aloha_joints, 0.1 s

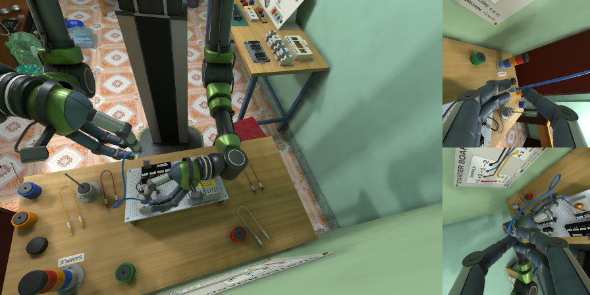R joints -5 18 120 74 -83 140, 532 16 455, 14 69 -71, -13 -70 -70, 0, tips 0 -8 145, 12 8 146, -12 1 145. L joints 3 4 89 102 -80 66, 576 25 252, 45 -79 -41, -21 -54 82, 16, tips 0 18 145, 12 -16 146, -12 -16 146. Torso joints 715. Base. Camera 733 119 801, -49 16 -86, 9 99 13
[0.048, 0.071, 1.553, 1.782, -1.393, 1.155, 0.13, 0.000, 0.018, 0.145, 0.012, -0.016, 0.146, -0.012, -0.016, 0.146, -0.082, 0.320, 2.101, 1.299, -1.455, 2.439, 0.00, 0.000, -0.008, 0.145, 0.012, 0.008, 0.146, -0.012, 0.001, 0.145, 0.715, 0.000, 0.000, 0.000]

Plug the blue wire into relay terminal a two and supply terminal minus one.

[0.048, 0.071, 1.553, 1.782, -1.393, 1.155, 0.13, 0.000, 0.018, 0.146, 0.012, -0.016, 0.147, -0.012, -0.016, 0.147, -0.082, 0.320, 2.101, 1.298, -1.456, 2.439, 0.00, 0.000, -0.003, 0.143, 0.012, 0.000, 0.143, -0.012, 0.000, 0.144, 0.715, 0.000, 0.000, 0.000]
